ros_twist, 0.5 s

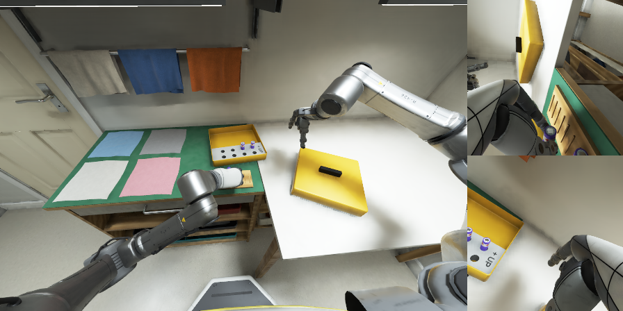R 612 -284 177, 0 0 -100, 100 0 0, 74, tips 9 -10 133, 17 112 134, 7 47 80, -11 44 71. L 517 -19 50, 70 3 -71, -5 100 -1, 6, tips 16 -35 134, 17 -65 136, 7 -49 68, -11 -47 60. Base. Head -4 45. Camera 136 -7 563, 70 -4 -71, -6 -100 0

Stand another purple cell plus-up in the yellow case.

right_twist: {linear: {x: 0.000, y: 0.000, z: 0.000}, angular: {x: 0.00, y: 0.00, z: 0.00}}
right_gripper: {position: 0.074}
right_thumb: {thumb_x: 0.000, thumb_y: 0.000, thumb_z: 0.000}
right_index: {index_x: 0.000, index_y: 0.000, index_z: 0.000}
right_middle: {middle_x: 0.000, middle_y: 0.000, middle_z: 0.000}
right_ring: {ring_x: 0.000, ring_y: 0.000, ring_z: 0.000}
left_twist: {linear: {x: 0.026, y: -0.002, z: 0.060}, angular: {x: -0.43, y: 0.29, z: 0.43}}
left_gripper: {position: 0.000}
left_thumb: {thumb_x: 0.000, thumb_y: 0.000, thumb_z: 0.000}
left_index: {index_x: 0.000, index_y: -0.002, index_z: 0.000}
left_middle: {middle_x: 0.000, middle_y: 0.001, middle_z: 0.002}
left_ring: {ring_x: 0.000, ring_y: 0.001, ring_z: 0.003}
cmd_vel: {linear: {x: 0.000, y: 0.000}, angular: {z: 0.000}}
head: {pan: 0.00, tilt: 0.00}
